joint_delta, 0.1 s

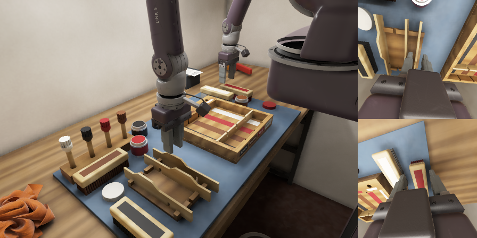R joints 20 62 20 73 0 24 -16, 485 -342 895, 1 0 -100, -7 -100 0, 62. L joints 3 43 37 106 1 -6 -7, 337 201 900, 0 0 -100, -5 -100 0, 26. Torso joints 865. Base. Camera -7 579 1276, 56 -66 -50, -77 -64 -2

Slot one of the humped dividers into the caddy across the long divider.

L501503501495500501521500 B500500500
